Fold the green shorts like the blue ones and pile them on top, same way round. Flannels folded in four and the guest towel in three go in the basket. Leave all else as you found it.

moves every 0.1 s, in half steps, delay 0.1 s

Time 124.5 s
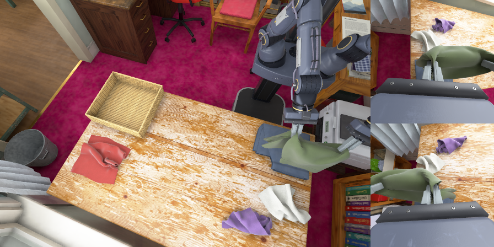C566 R610685311506581441404521518005e611607418 L653685296459581457413479544005e719610382

R484522461485500506500 L486520460484500504500
R484522463485500506500 L486522462484500504500
R487522466487500505500 L487522466486500503500
R491514482 L493516481491500504500
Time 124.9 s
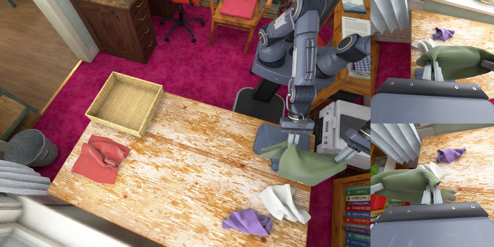C566 R607690302504574433403519516005e609612411 L650690287457575450413481546005e716614376

R497504495496500501500 L499504494
R499498504
hold
hold
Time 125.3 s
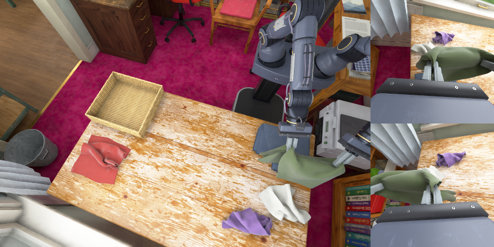C566 R606692299503572431403519515005e609613409 L649692284455572447414481547005e716616374

hold
hold
hold
hold
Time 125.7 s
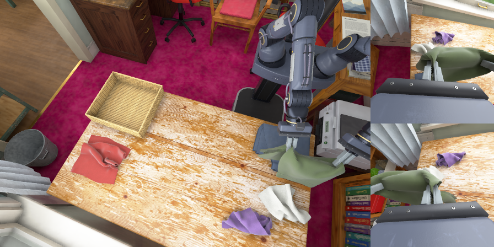C566 R606692299503572431403519515005e609613409 L649692284455572447414481547005e716616374

hold
hold
hold
hold
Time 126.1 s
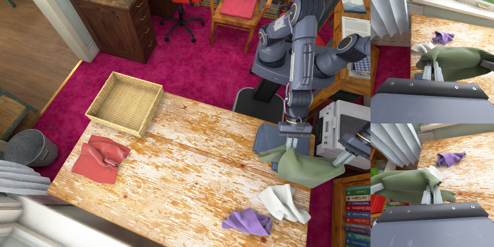C566 R606692299503572431403519515005e609613409 L649692284455572447414481547005e716616374

hold
hold
hold
hold
